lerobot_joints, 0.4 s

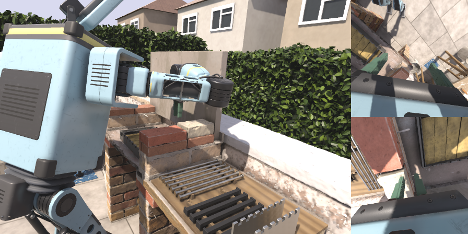R joints 96 64 -71 120 89 -99 90, 411 -304 243, 0 0 -100, 56 83 0, 26. L joints 129 67 -78 124 115 -110 63, 342 308 400, 0 0 -100, 0 100 0, 110. Torso joints 464. Base. Camera -538 -707 506, 89 39 -26, 41 -91 5
{"right_j1.pos": 96.4, "right_j2.pos": 63.6, "right_j3.pos": -71.2, "right_j4.pos": 120.3, "right_j5.pos": 88.6, "right_j6.pos": -99.1, "right_j7.pos": 89.5, "right_grip.pos": 23, "left_j1.pos": 129.2, "left_j2.pos": 67.3, "left_j3.pos": -77.9, "left_j4.pos": 124.3, "left_j5.pos": 115.1, "left_j6.pos": -110.1, "left_j7.pos": 62.6, "left_grip.pos": 100, "t1.pos": 464.3, "forward.pos": 0.0, "left.pos": 0.0, "turn_left.pos": 0.0}

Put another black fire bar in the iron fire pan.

{"right_j1.pos": 92.0, "right_j2.pos": 86.7, "right_j3.pos": -68.5, "right_j4.pos": 128.1, "right_j5.pos": 91.9, "right_j6.pos": -94.3, "right_j7.pos": 75.2, "right_grip.pos": 23, "left_j1.pos": 129.3, "left_j2.pos": 67.3, "left_j3.pos": -77.9, "left_j4.pos": 124.4, "left_j5.pos": 115.1, "left_j6.pos": -110.1, "left_j7.pos": 62.6, "left_grip.pos": 100, "t1.pos": 464.3, "forward.pos": 0.0, "left.pos": 0.0, "turn_left.pos": 0.0}
